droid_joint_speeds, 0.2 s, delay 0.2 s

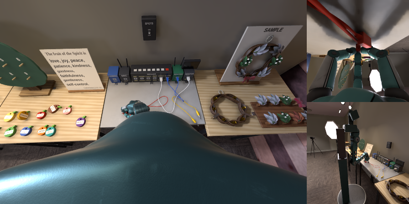R joints -19 -12 127 6 -76 -117, 343 204 26, 0 70 -72, -87 36 35, 6, tips 0 -13 151, 14 8 152, -4 2 148. Torso joints 644. Base. Head 1 64. Camera 91 1 717, 44 1 -90, 2 -100 0

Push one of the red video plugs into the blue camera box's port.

[-0.21, -0.18, 0.06, -0.39, 0.17, 0.68, 0.91, 0.000, -0.009, -0.002, 0.007, 0.001, -0.001, -0.007, 0.004, -0.001, 0.000, 0.000, 0.000, 0.00, 0.00, 0.00]
